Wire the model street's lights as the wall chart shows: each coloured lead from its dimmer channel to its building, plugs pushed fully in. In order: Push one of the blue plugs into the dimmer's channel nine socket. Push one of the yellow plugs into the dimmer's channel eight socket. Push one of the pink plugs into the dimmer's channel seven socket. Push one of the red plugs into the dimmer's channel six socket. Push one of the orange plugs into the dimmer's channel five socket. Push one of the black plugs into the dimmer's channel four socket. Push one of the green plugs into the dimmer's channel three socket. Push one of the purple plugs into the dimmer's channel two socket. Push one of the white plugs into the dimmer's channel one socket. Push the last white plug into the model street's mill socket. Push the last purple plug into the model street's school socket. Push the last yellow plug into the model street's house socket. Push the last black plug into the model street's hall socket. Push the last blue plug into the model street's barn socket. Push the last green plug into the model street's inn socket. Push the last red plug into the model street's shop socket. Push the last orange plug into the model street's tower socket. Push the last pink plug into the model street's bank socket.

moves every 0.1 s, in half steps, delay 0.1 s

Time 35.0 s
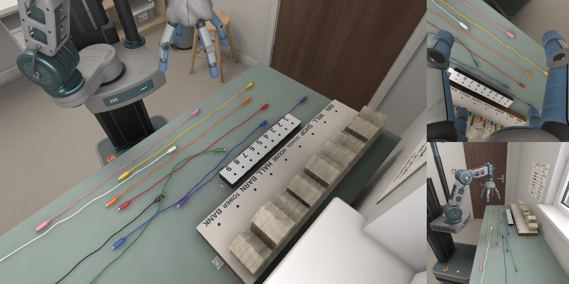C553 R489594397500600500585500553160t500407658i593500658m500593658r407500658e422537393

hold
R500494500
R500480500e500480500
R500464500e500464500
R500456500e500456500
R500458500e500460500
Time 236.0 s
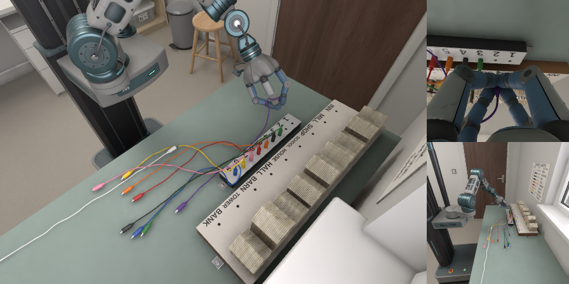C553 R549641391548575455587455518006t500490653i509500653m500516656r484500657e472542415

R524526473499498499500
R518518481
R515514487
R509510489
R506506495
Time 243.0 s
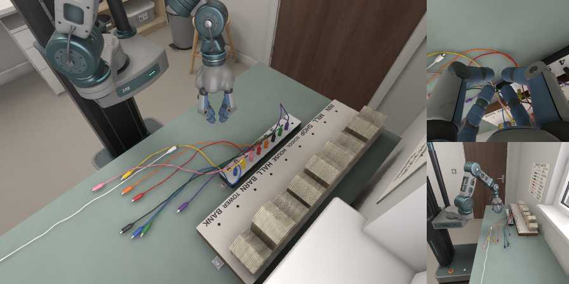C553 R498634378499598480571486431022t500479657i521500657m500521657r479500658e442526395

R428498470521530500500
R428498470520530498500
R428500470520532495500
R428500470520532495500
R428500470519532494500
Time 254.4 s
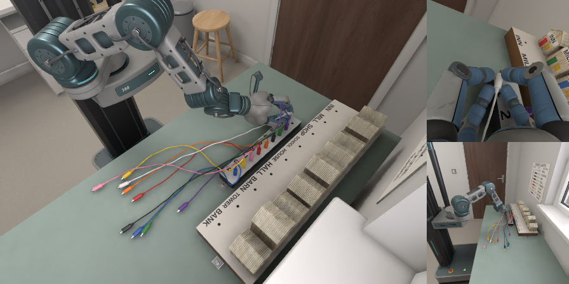C553 R557654398586546523518516403020t500480657i520500657m500519657r480500658e468563380

Rt500501499i497500498m500497499r505500497
Rt500506496i489500494m500487494r514500492
R501504501t500510493i482500489m500479489r522500487
R500500503t500516490i475500483m500472482r530500480
Rt500515491i476500483m500474482r529500480
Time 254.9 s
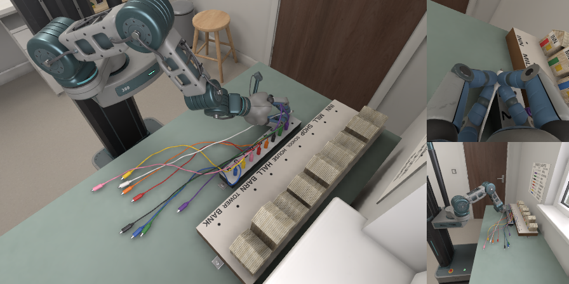C553 R557654398586546524518517403006t500487654i511500653m500512654r486500656e468563380

R499496501t500511494i481500488m500479487r525500485
R497494503
R497492503
R497490505499502501500
R495486507497504505500
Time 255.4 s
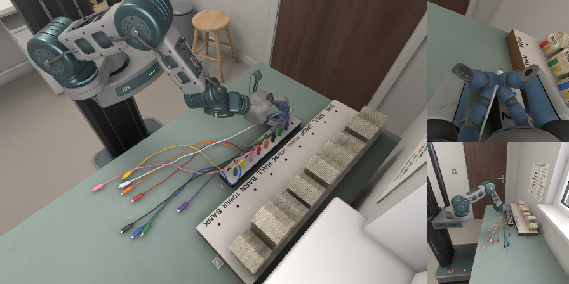C553 R556653399586546524518517403005t500488653i510500653m500512654r486500656e467561381

R494478511495504507500
R492474512494506508500t500512493i480500487m500477485r526500483
R492474515494508511500
R494476514494508511500t500514492i477500484m500475483r529500480
R497484508494506508500
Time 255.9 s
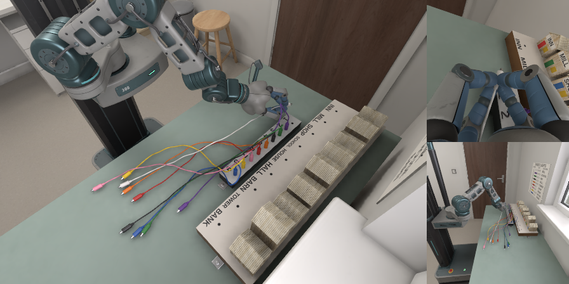C553 R555647402583553517512513402005t500488653i510500653m500512654r486500656e465549389

R499492501
hold
R500500500
hold
hold
R500498500500496506500
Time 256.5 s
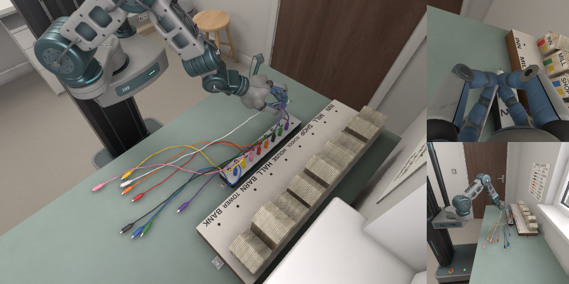C553 R554646402582556515510511401005t500488653i510500653m500512654r486500656e465547391

R500496500500490508500
R500496500498484513500
R500496500498478518500
R500492500496474522500
R500492500494472524500
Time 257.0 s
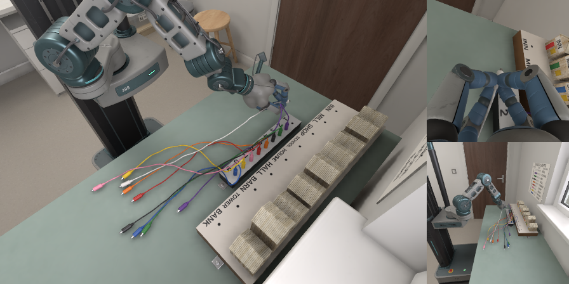C553 R554645403572565524522511403005t500488653i510500653m500512654r486500656e464545386

R500492500492470524500
R501492501492470524500
R501492501490472522500
R501494501487472522500
R500494503486470520500
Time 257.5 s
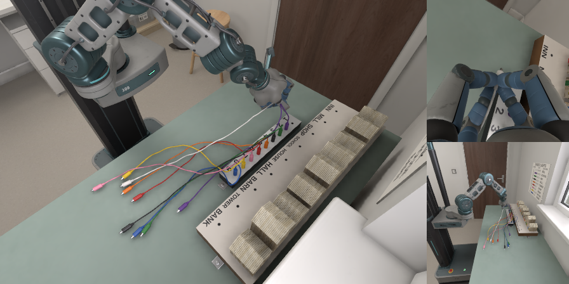C553 R553643403549581534545510411005t500488653i510500653m500512654r486500656e469545384

R500494503485470519500e527512506
R501494501482472519500
R501492504482472519500
R503494506481472517500
R501496504479472516500
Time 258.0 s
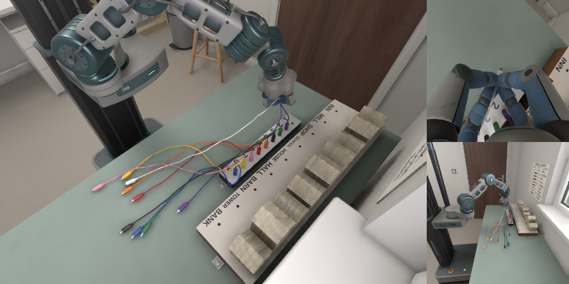C553 R553642404524592531566508425005t500488653i510500653m500512654r486500656e476547387

R501494501479472513500
R503494500478472512500
R503496500477472510500
R503496500475470509500
R503496497475470509500
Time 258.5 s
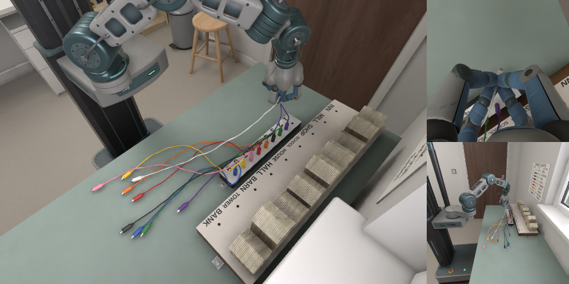C553 R553641403507599516583503444005t500488653i510500653m500512654r486500656e482548395

R503496497474472507500
R503498500473472506500
R503496500473472503500
R503496500473470503500
R500496497473470503500
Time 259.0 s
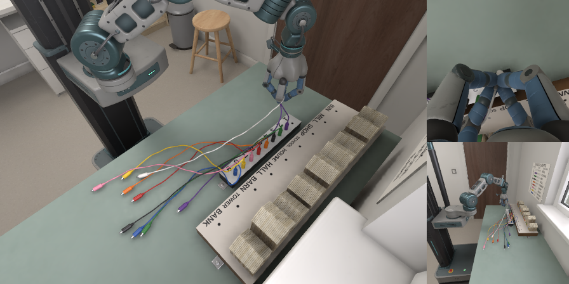C553 R553639402501600494595497469005t500488653i510500653m500512654r486500656e486549405

R500498500473472500500
R500498497472472498500
R500496497472470496500
R501496499472470496500
R502498496473472494500
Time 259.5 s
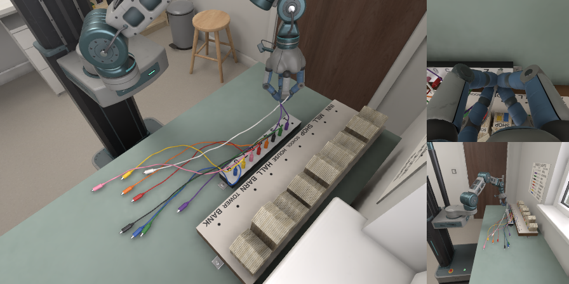C553 R553638401506596472600492497005t500488653i510500653m500512654r486500656e485547415

R506502492475472493500
R517512477479478495500
R530522465486486496500
R533526462e520532490
R527520470
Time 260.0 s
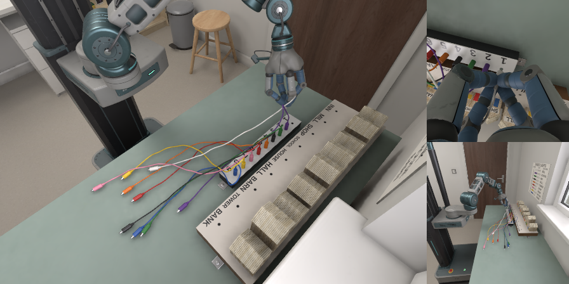C553 R559641395517589458598490518005t500488653i510500653m500512654r486500656e488550417

R518514478
R515512487
R510508491
R506504492
R503504495
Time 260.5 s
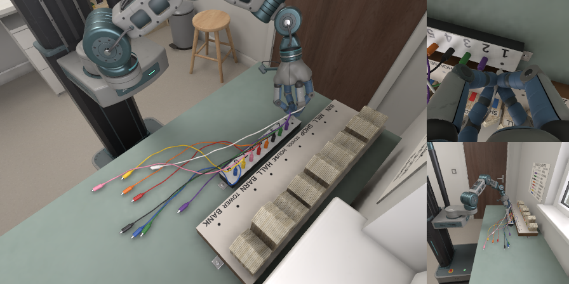C553 R563645390517589458598490518005t500488653i510500653m500512654r486500656e491554416

hold
hold
R500498500
hold
hold
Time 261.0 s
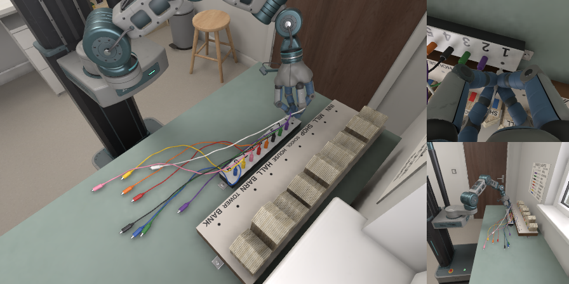C553 R563645390517589458598490518005t500488653i510500653m500512654r486500656e491554416

R499510499499500496500
R497518500
R497518500
R500512500
R500512500499500499500
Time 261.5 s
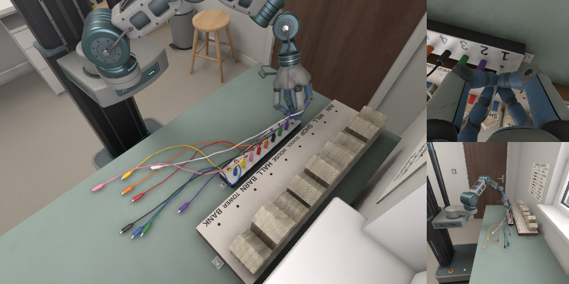C553 R563648390519589458598488518005t500488653i510500653m500512654r486500656e491555416

R500514500
R500516500
R499520499
R499522499
R499524499
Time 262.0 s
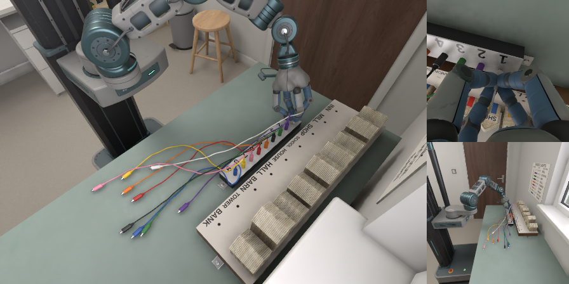C553 R563650390520588457597487518005t500488653i510500653m500512654r486500656e491557416

R501520499
hold
R500514500
R499508499
R500502497
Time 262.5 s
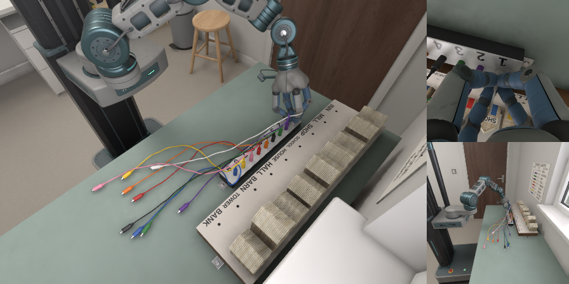C553 R563651390520588457598487518005t500488653i509500653m500512654r486500656e491557416

R500498497
hold
R501498499
hold
R500498500
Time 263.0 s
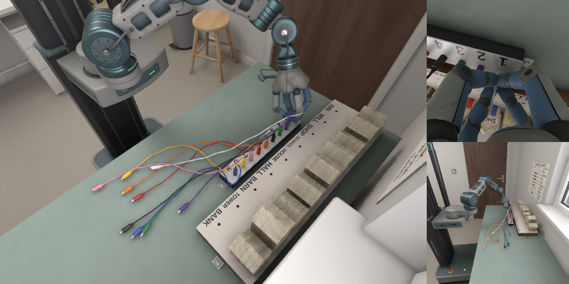C553 R563651390519588457598488518005t500488653i510500653m500512654r486500656e491556416

Ri478500485
Rt500508496i485500491m500483489r521500487
Rt500497501i501500499m500498498r504500496
Rt500489504i512500504m500510503r492500501
Rt500488504i514500504m500512503r490500502
R500498500t500491503i514500504m500512503r490500502
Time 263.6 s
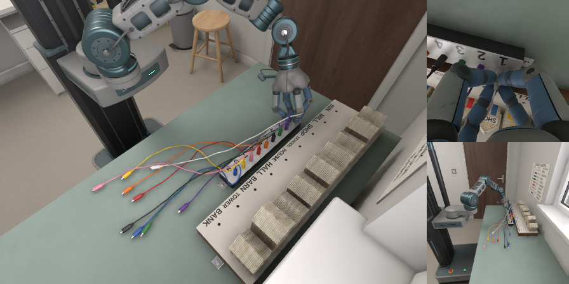C553 R563650390519588457598487518021t500479657i519500656m500519656r481500656e491556416

Rt500497501i506500502m500505502r492500502
Ri501500501
Ri499500500m500499500
hold
R500498500r499500500
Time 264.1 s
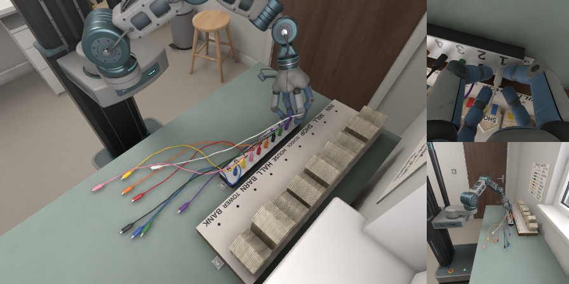C553 R563650390519588457598487518029t500476658i524500658m500524658r474500658e491556416

R500496500r500500499
R500492500r501500500
R499486499r501500500
R497480500r501500500
R494472505
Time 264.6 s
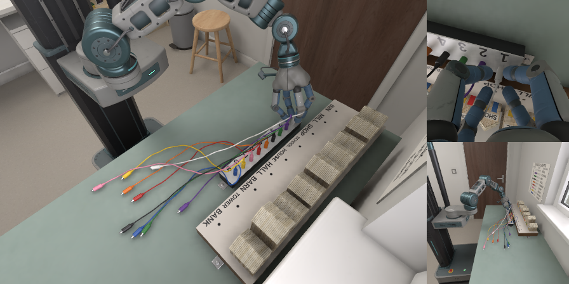C553 R563647390519588457598487518029t500476658i524500658m500524658r475500658e490554416

R488464511r501500500
R479454516
R472446522501500501500t500501500i499500500m500499500
R461452535504494502500t500505498i493500497m500493497r506500497
R448462538505490503500t500503500i497500500m500497500r503500500
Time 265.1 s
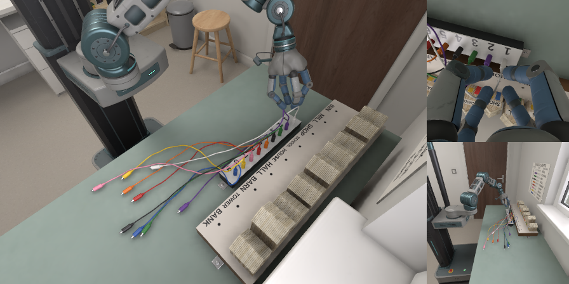C553 R556635396520589459597487520025t500478657i522500657m500522657r477500657e482545417

R430470512508486506500t500505498i493500497m500493497r507500497
R412476479511482506500t500500501i501500501m500501501r500500501
R402482453511482506500e403456439
R403486445509484508500t500498501
R407488441511482509500
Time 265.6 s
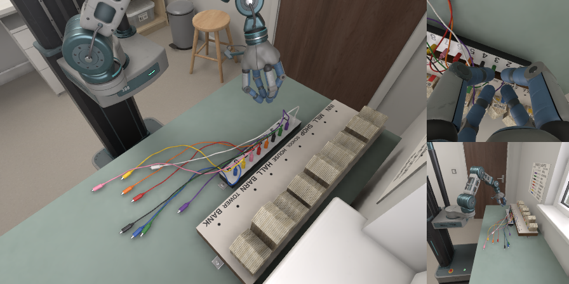C553 R534629391522592469594489533022t500479658i520500657m500520657r480500657e459532406

R407490441511482509500
R404488438509484508500
R404488441509484508500
R405488442509482510500
R407488441509482510500
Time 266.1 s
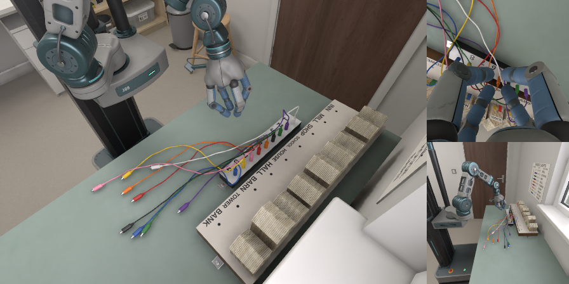C553 R508626375520596480587492548022t500479658i521500657m500520657r480500657e436524394

R406488439508484509500
R406488439508484509500
R407488441508484509500
R408488442508484509500
R408488442507484510500
